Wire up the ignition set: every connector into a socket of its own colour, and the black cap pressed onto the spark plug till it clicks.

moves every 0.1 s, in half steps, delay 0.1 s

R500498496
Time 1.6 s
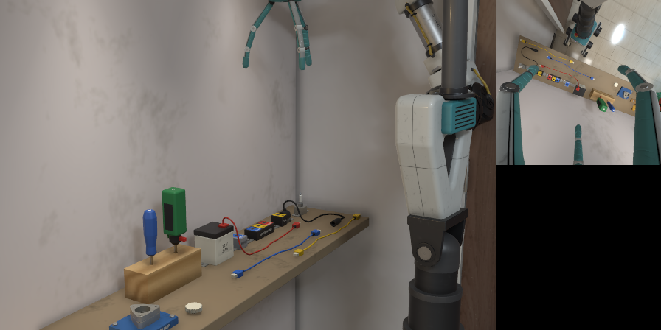C512 R522520626500600500435500424175t500404700i583548700m417548700e600466667

R498498496t500506500i495497500m505497500
R496498494t500512500i490494500m510494500
Rt500512500i490494500m510494500
R496500494t500511500i491495500m509495500
Rt500511500i490495500m510495500
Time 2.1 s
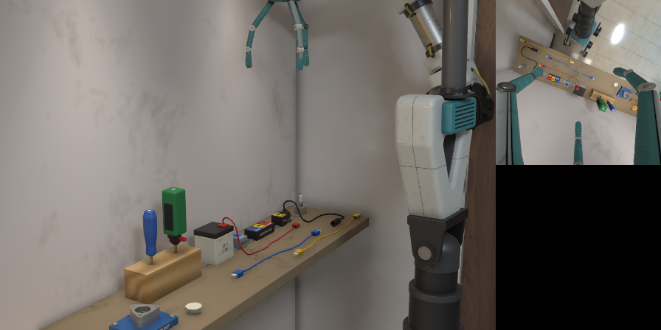C512 R522520625500600499435500424153t500417700i572541700m428541700e599466667

Rt500511500i491495500m509495500
R500498496t500511500i491495500m509495500
Rt500511500i491494500m509494500
Rt500511500i491494500m509494500
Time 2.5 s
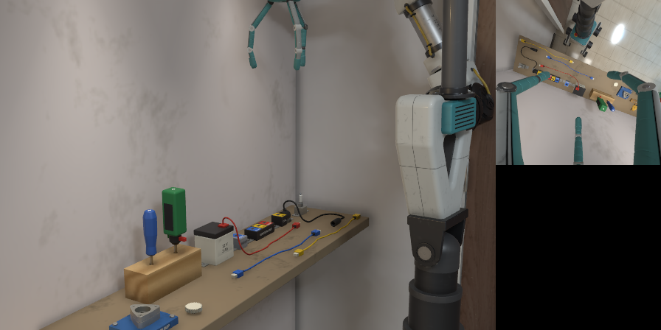C512 R522520625500600499435500424121t500434700i559534700m441534700e599466667

Rt500511500i490494500m510494500
R500498494t500511500i490495500m510495500
R501496492t500511500i490495500m510495500
Rt500512500i490494500m510494500
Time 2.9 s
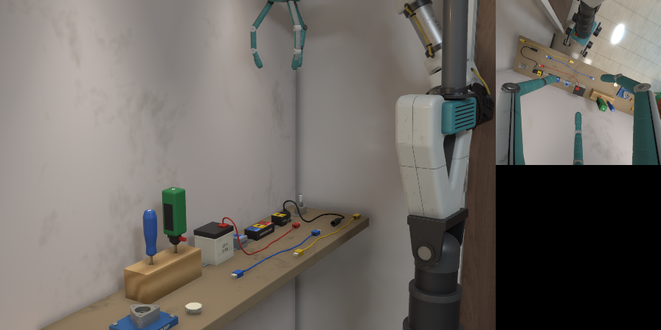C512 R522520625500600499435500424095t500447700i547527700m453527700e599466666

Rt500512500i490494500m510494500
Rt500512500i490494500m510494500
Rt500512500i489494500m511494500
Rt500513500i489494500m511494500
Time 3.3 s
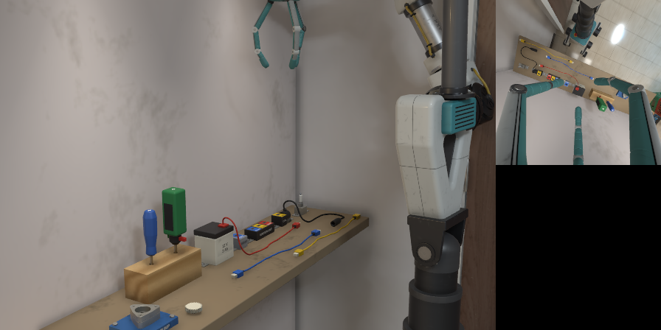C512 R522520625500600499435500424061t500465700i533519700m467519700e599466666

Rt500513500i489494500m511494500
Rt500506500i489494500m511494500
Rt500504500i495497500m505497500
Rt500503499i498499499m502499499 B499505499
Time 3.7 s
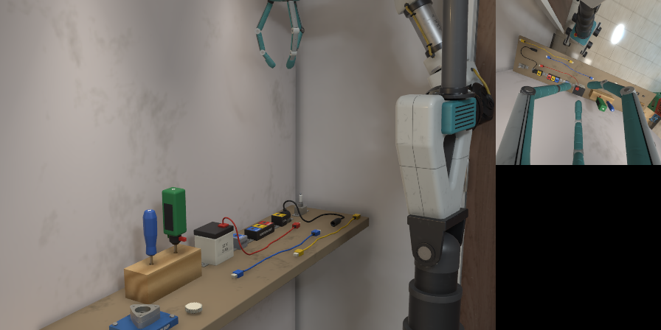C512 R522520625500600499435500424034t500477700i520512700m480512700e599466666

Rt500509498i492495497m508495497 B497513497
Rt500501500i498499500m502499500 B494523495
Rt500498501 B492531494
Rt500496501 B490540493
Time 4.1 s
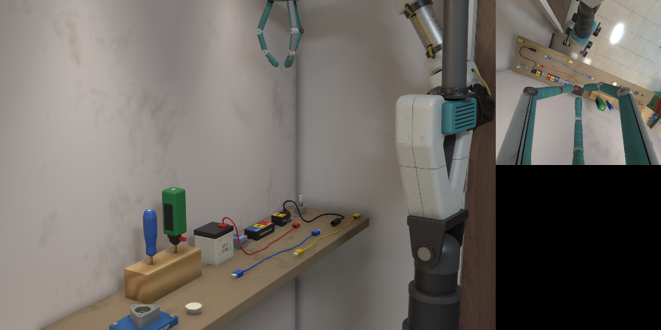C512 R520520621500600499434499425025t500481699i516510699m484510699e595466658

B489547491
Ri501500500m499500500 B487554489
B486558488
R502498498 B484563487
